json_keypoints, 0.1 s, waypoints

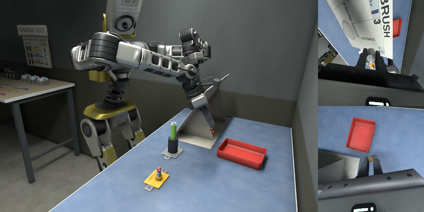R 547 -32 170, 43 25 -87, 50 -87 0, 13. L 400 110 276, 32 -10 -94, 88 -35 34, 23. Base. Camera 830 -745 489, -56 76 -33, 80 60 2
{"right": {"points": [495.4, -62.2, 273.8, 539.1, -17.6, 170.0, 555.4, -46.1, 169.9]}, "left": {"points": [361.8, 122.5, 389.3, 419.0, 102.6, 283.5, 381.4, 117.5, 269.0]}, "base": [0.0, 0.0, 0.000]}

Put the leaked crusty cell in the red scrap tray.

{"right": {"points": [523.0, -51.4, 264.8, 569.2, -13.5, 160.2, 579.0, -30.9, 160.2]}, "left": {"points": [362.9, 121.8, 389.5, 409.0, 106.6, 279.3, 391.4, 113.6, 272.8]}, "base": [-0.5, -0.1, 0.000]}
